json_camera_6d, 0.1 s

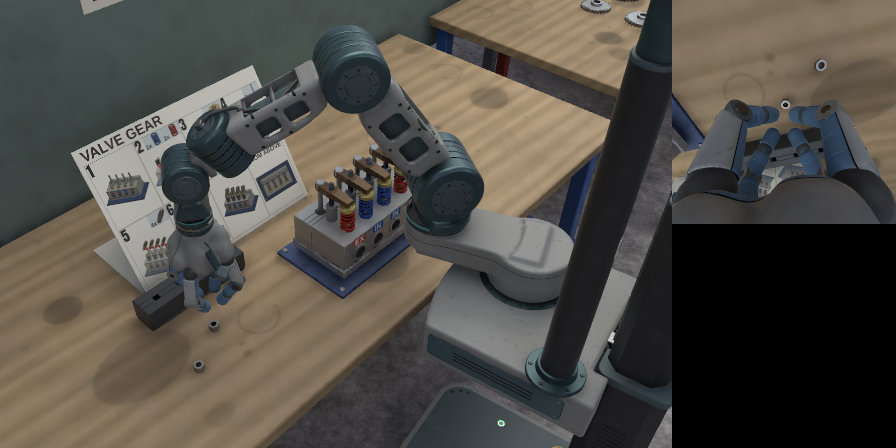R -218 121 1229, 2 75 67, -97 -15 20, 25, tips 0 -22 157, 22 0 157, 0 22 157, -22 0 158. Base. Camera 996, -1 -75 -67
{"arm": {"position": [-0.218, 0.121, 1.229], "rotation": [-0.245, 0.649, -0.720, -0.969, -0.149, 0.196], "gripper": 0.025, "thumb": [0.000, -0.022, 0.157], "index": [0.022, 0.000, 0.157], "middle": [0.000, 0.022, 0.157], "ring": [-0.022, 0.000, 0.158]}, "base": [0.000, 0.000, 0.000]}

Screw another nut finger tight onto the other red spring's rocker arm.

{"arm": {"position": [-0.222, 0.130, 1.234], "rotation": [-0.211, 0.652, -0.728, -0.977, -0.132, 0.165], "gripper": 0.025, "thumb": [0.000, -0.022, 0.157], "index": [0.021, 0.000, 0.157], "middle": [0.000, 0.021, 0.157], "ring": [-0.022, 0.000, 0.158]}, "base": [0.000, 0.000, 0.000]}
